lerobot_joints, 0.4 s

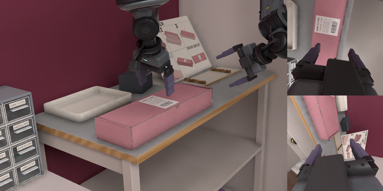R joints 88 36 -141 137 -16 -99 60, 392 -193 151, 87 -12 -48, 47 -7 88, 94. L joints 82 37 -93 99 -61 -2 50, 512 85 160, 11 -37 -92, -98 13 -17, 94. Torso joints 510. Base. Camera -26 971 464, 52 -79 -31, -84 -53 -5
{"right_j1.pos": 88.3, "right_j2.pos": 35.9, "right_j3.pos": -141.5, "right_j4.pos": 137.0, "right_j5.pos": -16.3, "right_j6.pos": -99.5, "right_j7.pos": 60.3, "right_grip.pos": 100, "left_j1.pos": 82.3, "left_j2.pos": 37.1, "left_j3.pos": -93.3, "left_j4.pos": 99.0, "left_j5.pos": -61.1, "left_j6.pos": -2.4, "left_j7.pos": 50.3, "left_grip.pos": 100, "t1.pos": 510.2, "forward.pos": 0.0, "left.pos": 0.0, "turn_left.pos": 0.0}

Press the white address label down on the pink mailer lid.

{"right_j1.pos": 88.1, "right_j2.pos": 35.9, "right_j3.pos": -141.4, "right_j4.pos": 136.9, "right_j5.pos": -16.3, "right_j6.pos": -99.5, "right_j7.pos": 60.3, "right_grip.pos": 100, "left_j1.pos": 83.4, "left_j2.pos": 43.3, "left_j3.pos": -93.9, "left_j4.pos": 105.4, "left_j5.pos": -60.5, "left_j6.pos": -3.4, "left_j7.pos": 49.9, "left_grip.pos": 100, "t1.pos": 510.8, "forward.pos": 0.0, "left.pos": 0.2, "turn_left.pos": 0.0}
